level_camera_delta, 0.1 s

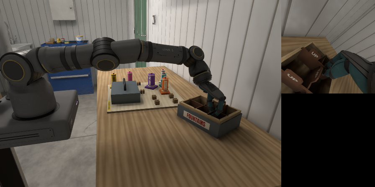R 258 302 535, 3 100 -3, 50 -4 -86, 0, tips 13 31 105, 18 42 105, 4 43 105. Base. Camera 370, 0 39 92, 100 1 0

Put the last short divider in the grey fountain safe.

R500507501499500500500t502510497i499497498m500498500 B500500500
